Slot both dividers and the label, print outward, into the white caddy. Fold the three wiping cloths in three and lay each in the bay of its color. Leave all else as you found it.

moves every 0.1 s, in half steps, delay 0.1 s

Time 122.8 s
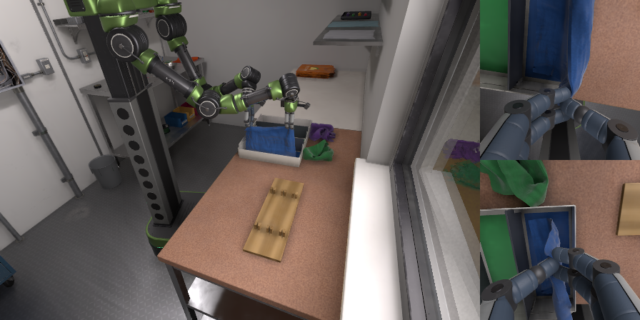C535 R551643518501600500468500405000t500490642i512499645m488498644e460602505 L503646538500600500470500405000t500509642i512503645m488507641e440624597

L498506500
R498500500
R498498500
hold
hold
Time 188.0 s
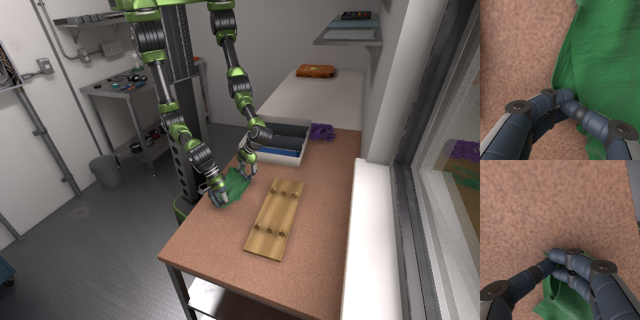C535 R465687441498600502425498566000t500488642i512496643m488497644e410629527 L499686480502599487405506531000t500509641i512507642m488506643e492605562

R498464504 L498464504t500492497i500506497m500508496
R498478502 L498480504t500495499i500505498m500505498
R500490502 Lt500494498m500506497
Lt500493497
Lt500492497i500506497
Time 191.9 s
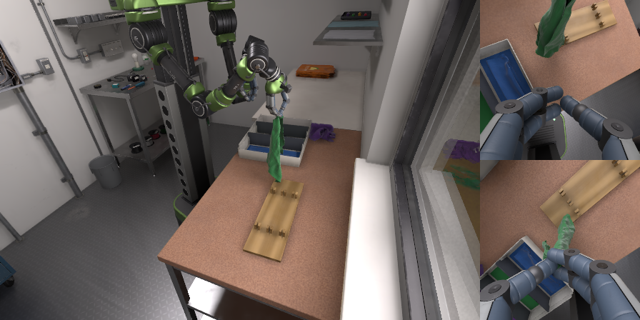C535 R532605477507600496417503444000t500489642i512495643m488498644e455603507 L505603520510590458422481440000t500508645i512495647m488495647e490626598

R519494519 Lt500489495i500510496m500510496
R507498510500496498500 L498498504t500478487i500519490m500519490
Lt500471480i500524485m500524485
Lt500479487i500517490m500517490
Lt500488493i500511494m500511494
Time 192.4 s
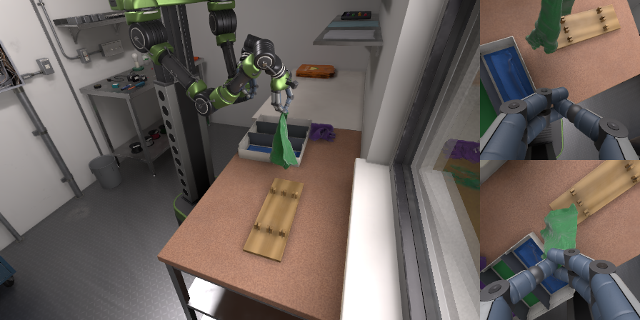C535 R536604480508600496420504440000t500489642i512495643m488498644e459601509 L505602521511590459425480437000t500500641i512501644m488501644e489626599

Lt500496498i500505498m500505498
Lt500501500i500499500m500499500
Lt500506502i500496501m500496501
Li500496501
Lt500505502m500497501
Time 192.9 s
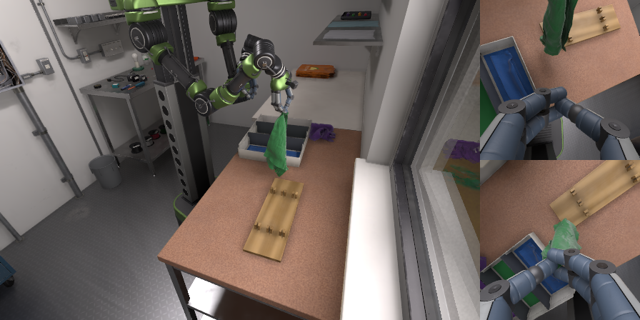C535 R536604480508600496420504440000t500489642i512495643m488498644e459601509 L505602521511590459425480437000t500503642i512499645m488499645e489626599

hold
hold
Lt500505501i500497501m500497501
hold
hold
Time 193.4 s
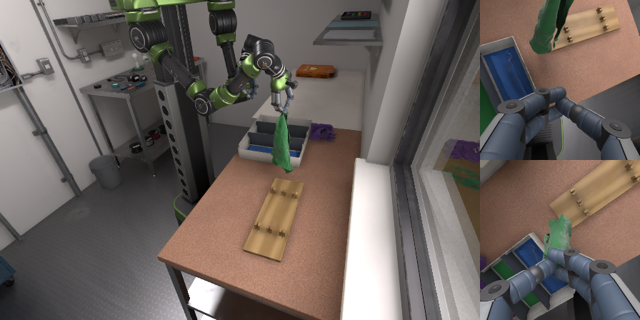C535 R536604480508600496420504440000t500489642i512495643m488498644e459601509 L505602521511590459425480437000t500504642i512498645m488498645e489626599

hold
Lt500502501
Lt500489495i500509496m500509496
Lt500477487i500519490m500519490
Lt500474483i500522487m500522487
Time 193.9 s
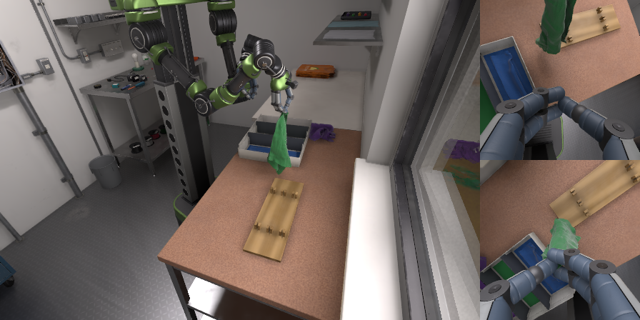C535 R536604480508600496420504440000t500489642i512495643m488498644e459601509 L505602521511590459425480437000t500505642i512498645m488498645e489626599

Lt500483489i500515491m500515491
Lt500491495i500509495m500509495
Lt500498499i500504499m500503499
Lt500503502i500499501m500499501
Lt500508503i500495502m500495502
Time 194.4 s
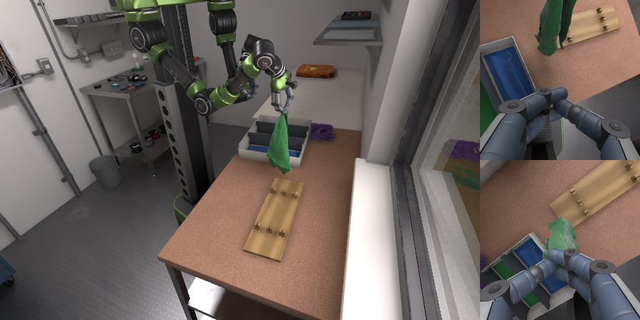C535 R536604480508600496420504440000t500489642i512495643m488498644e459601509 L505602521511590459425480437000t500502640i512500645m488500645e489626599

hold
hold
hold
Lt500495498i500504498m500504498
Lt500482491i500515493m500514493
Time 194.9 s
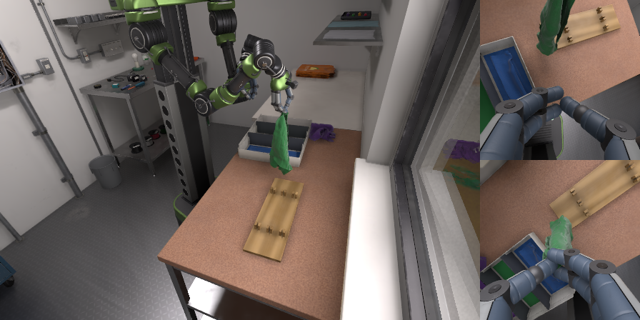C535 R536604480508600496420504440000t500489642i512495643m488498644e459601509 L505602521511590459425480437000t500509643i512495646m488495646e489626599

Lt500473483i500523487m500522487
Lt500479486i500518489m500518489
Lt500488493i500511494m500512494
Lt500495497i500506497m500506497
Lt500500501i500501500m500501500
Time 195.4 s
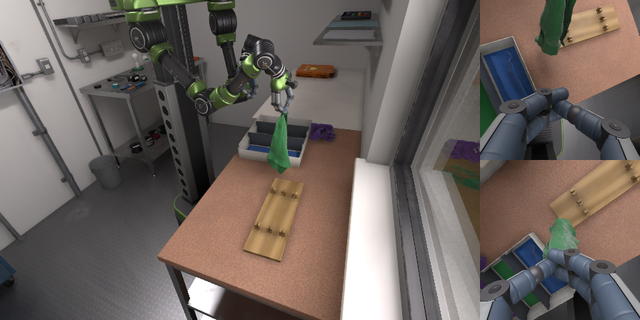C535 R536604480508600496420504440000t500489642i512495643m488498644e459601509 L505602521511590459425480437000t500500639i512501644m488500644e489626599

Lt500506503i500496502m500497502
Lt500507503i500495502m500496502
Lm500496502
Lt500506502m500497501
hold
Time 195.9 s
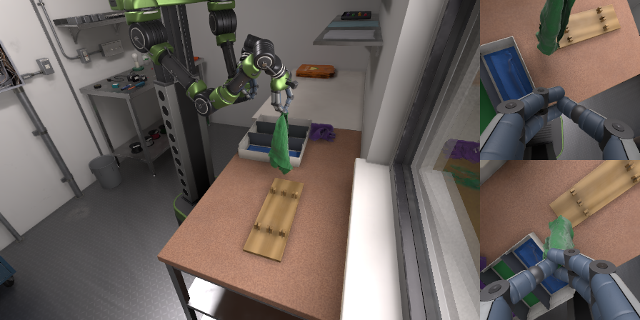C535 R536604480508600496420504440000t500489642i512495643m488498644e459601509 L505602521511590459425480437000t500507642i512496646m488496646e489626599

Lt500495498i500505498m500505498
Lt500482491i500515492m500515492
Lt500473483i500523486m500523486
Lt500479487i500518489m500518489
Lt500488493i500511494m500511494
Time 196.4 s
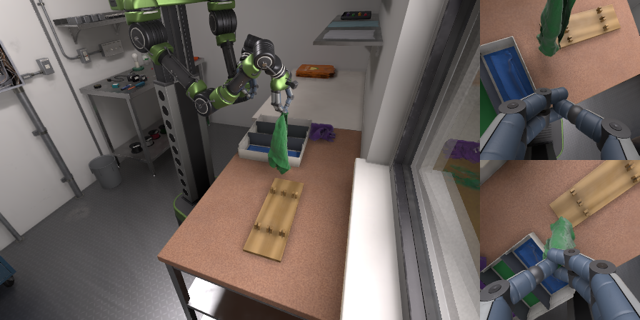C535 R536604480508600496420504440000t500489642i512495643m488498644e459601509 L505602521511590459425480437000t500500639i512501644m488501644e489626599

Lt500495497i500506497m500506497
Lt500500501i500501500m500501500
Lt500506503i500497502m500497502
Lt500507503i500495502m500495502
hold
